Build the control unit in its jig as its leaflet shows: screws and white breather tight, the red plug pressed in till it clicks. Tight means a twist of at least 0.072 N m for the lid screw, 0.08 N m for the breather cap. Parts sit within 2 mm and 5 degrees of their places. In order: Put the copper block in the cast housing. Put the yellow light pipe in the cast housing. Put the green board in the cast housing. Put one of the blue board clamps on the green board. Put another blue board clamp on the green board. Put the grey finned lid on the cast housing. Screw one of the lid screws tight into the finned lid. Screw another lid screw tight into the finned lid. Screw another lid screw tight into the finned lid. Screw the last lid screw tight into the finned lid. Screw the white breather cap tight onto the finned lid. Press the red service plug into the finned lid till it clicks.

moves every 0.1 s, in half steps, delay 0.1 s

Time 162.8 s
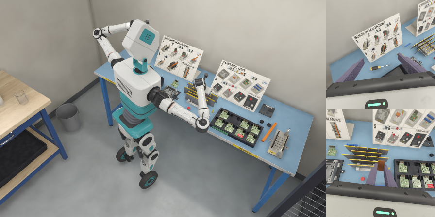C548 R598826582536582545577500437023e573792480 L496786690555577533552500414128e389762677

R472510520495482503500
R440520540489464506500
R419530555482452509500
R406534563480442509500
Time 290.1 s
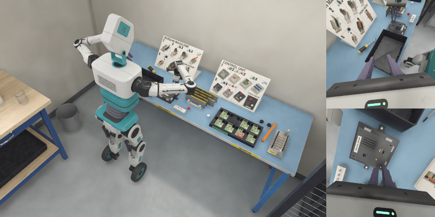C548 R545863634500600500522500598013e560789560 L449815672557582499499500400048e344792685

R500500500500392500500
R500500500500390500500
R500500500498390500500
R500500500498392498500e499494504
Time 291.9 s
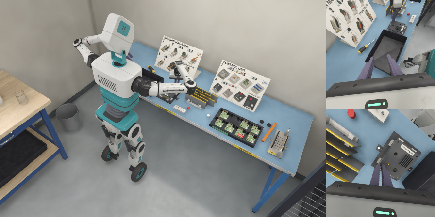C548 R545863634500600500402500518007e560789560 L449815672557582499499500400048e343791685

R500500500500600500500e500498500
R500500500500608500500
R500500500502608500500
R500500500502608500500
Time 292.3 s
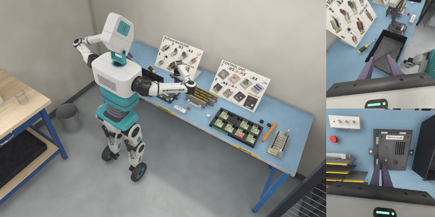C548 R545863634500600500432500573007e560789561 L449815672558582499499500400048e343791685

R500500500500610500500
R500500500500610500500e500500500
R500500500500608500500
R500500500502608500500
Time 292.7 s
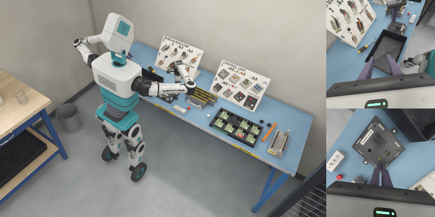C548 R545863634500600500508500600007e560790560 L449815672557582499499500400048e343791685

R500500500502610500500
R500500500500610500500e500500500
R500500500500608500500
R500500500500608500500
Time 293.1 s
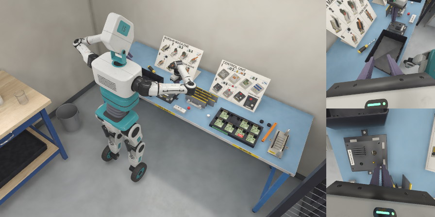C548 R545863634500600500580500561007e560790560 L449815672557582499499500400048e343791685

R500500500500610500500
R500500500502610500500
R500500500502608500500e500500498
R500500500500608500500
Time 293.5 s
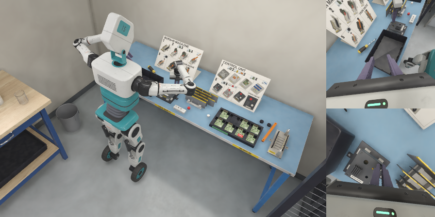C548 R545863634500600500598500482007e560792560 L449815672557582499499500400048e343791685

R500500500500610500500
R500500500500610500500
R500500500500608500500e500502500
R500500500500608500500
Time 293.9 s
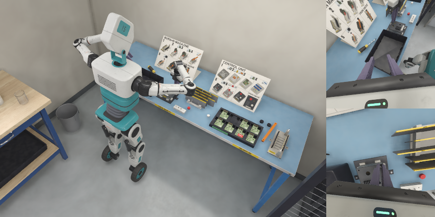C548 R545863634500600500552500415007e560792560 L449815672557582499499500400048e343791685

R500500500500610500500
R500500500500610500500
R500500500500608500500e500500500
R500500500500608500500
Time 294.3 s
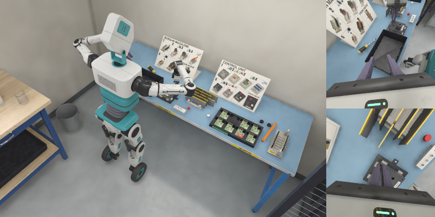C548 R545863634500600500472500404007e559793560 L449815672557582499499500400048e343791685

R500500500500584500514
R500500500500540500505
hold
hold
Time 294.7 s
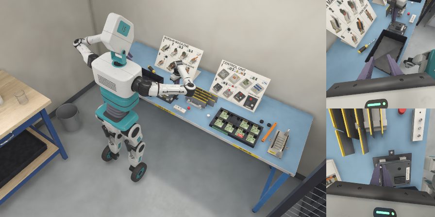C548 R545864634500600500423500436007e559794560 L449815672558582499499500400048e343791685

hold
hold
R500500500500476500500
R500500500500432500500
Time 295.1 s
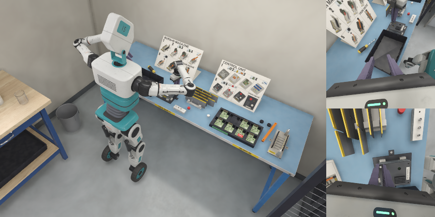C548 R545864634500600500425500434012e559794560 L449815672557582499499500400048e343791685

R500500500500400500500
R500500500500392500500
R500500500500392500500e502488500
R500500500500390500500
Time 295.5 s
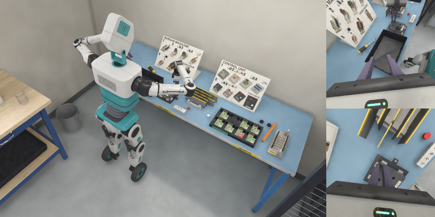C548 R545864634500600500488500401012e559793560 L449815672557582499499500400048e343791685

R500500500500390500500
R500500500500392500500
R500500500500392500500
R500500500500390500500
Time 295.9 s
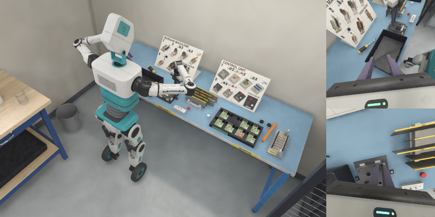C548 R545864634500600500573500432012e560792560 L449815672557582499499500400048e343791685

R500500500500390500500
R500500500500392500500
R500500500500392500500e500492500
R500498500500390500500
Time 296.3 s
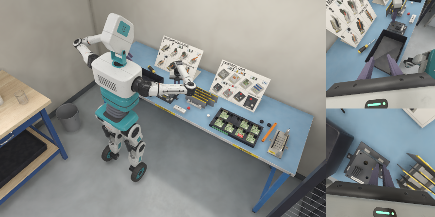C548 R545864634500600500600500498012e560792560 L449815672558582499499500400048e343791685

R500498500500390500500
R500502498498392500500
R500500500500392500500
R500500500500390500500
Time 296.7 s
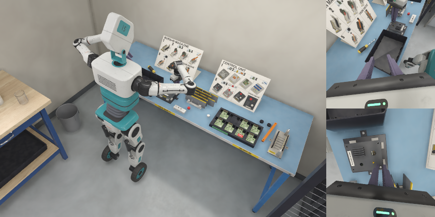C548 R545863634500600500568500573012e560790560 L449815672557582499499500400048e343790685

R500500500500390500500
R500500500498392500500
R500500500498392500500e501488504
R500500500500390500500
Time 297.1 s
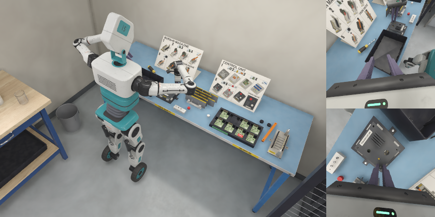C548 R545863634500600500491500600012e560790560 L449815672557582499499500400048e343790685

R500498500500390500500
R500498500500392500500
R500500500500392500500
R500500500500392500500
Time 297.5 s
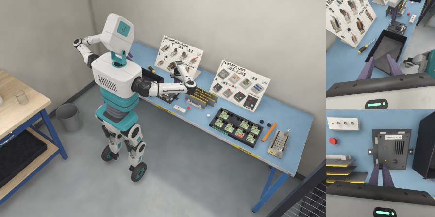C548 R545863634500600500420500560012e560789560 L449815672557582499499500400048e344791685

R500500500500416500500
R500500500498460500500
hold
hold
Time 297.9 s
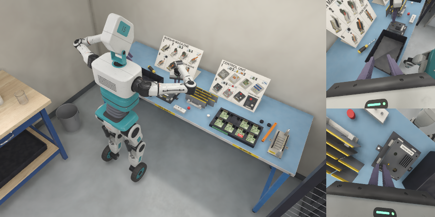C548 R545863634500600500401500516012e560789560 L449815672557582499499500400048e343791685

hold
R500500500502500500487
hold
hold
hold
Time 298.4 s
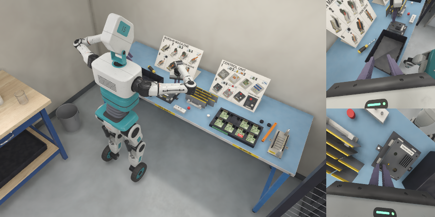C548 R545863634500600500401500516008e560789560 L449815672557582499499500400048e343791685

R500500500500524500500
R500500500500570500500
R500500500500600500500e500498502
R500500500500608500500
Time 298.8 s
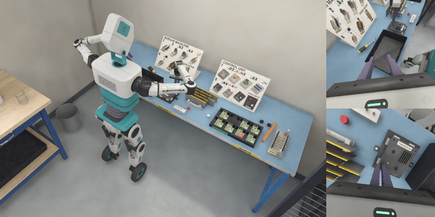C548 R545863634500600500408500540007e560789560 L449815672557582499499500400048e343791685

R500500500500608500500
R500500500500608500500
R500500500500608500500
R500500500500610500500e500500502
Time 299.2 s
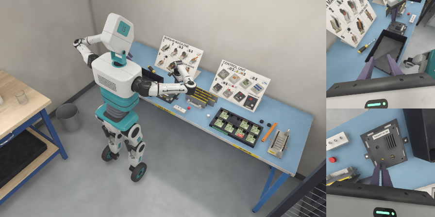C548 R545863634500600500467500594007e560790560 L449815672558582499499500400048e343791685

R500500500500610500500
R500500500500608500500
R500500500500608500500
R500500500500610500500e500500498
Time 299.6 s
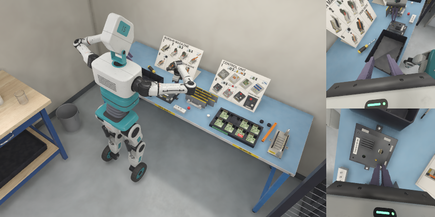C548 R545863634500600500548500588007e560790560 L449815672557582499499500400048e343791685

R500500500502610500500
R500502500502608500500
R500502500500608500500
R500502500500610500500
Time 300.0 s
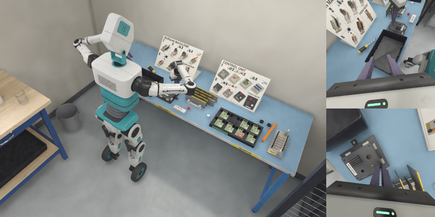C548 R545863634500600500597500523007e560791560 L449815672558582499499500400048e343791685

R500502500500610500500e500500500
R500502500500608500500
R500502500500608500500
R500502500500610500500
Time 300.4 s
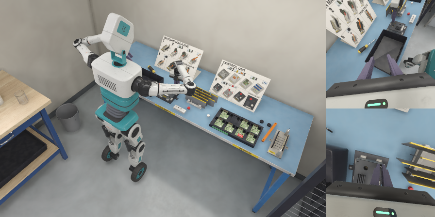C548 R545863634500600500583500444007e560791560 L449815672558582499499500400048e343791685

R500502500500610500500
R500502500500608500500e500500498
R500502500502608500500
R500502500502610500500
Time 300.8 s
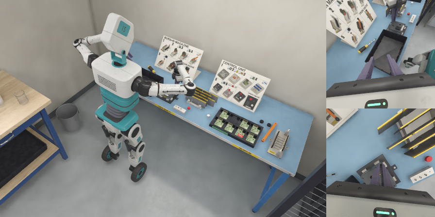C548 R545863634500600500514500401007e560792560 L449815672557582499499500400048e343791685

R500502500500610500500
R500502500500610500500
R500502500500584500500
R500502500500540502500
